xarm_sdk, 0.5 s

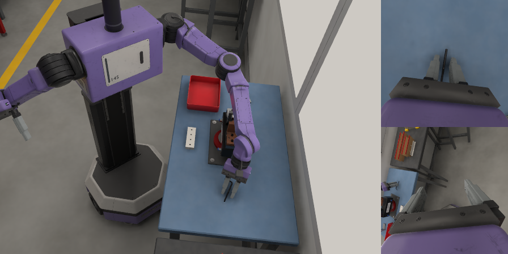R 259 -480 1152, 68 2 -73, -30 -90 -30, 94. L 678 86 877, 21 -42 -88, -89 -46 1, 26. Base. Camera 1035 -464 1980, -48 43 -76, 61 79 7
right.set_servo_cartesian([259.2, -479.8, 1152.4, -157.5, -37.7, -32.6])
right.set_gripper_position(850)
left.set_servo_cartesian([678.0, 86.4, 877.3, 179.5, -28.3, -62.2])
left.set_gripper_position(238)
base.move(0.0, 0.0, 0.0)

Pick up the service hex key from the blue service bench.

left.set_servo_cartesian([678.0, 86.2, 877.2, 179.5, -28.3, -62.2])
left.set_gripper_position(4)
base.move(0.3, 0.0, 0.0)
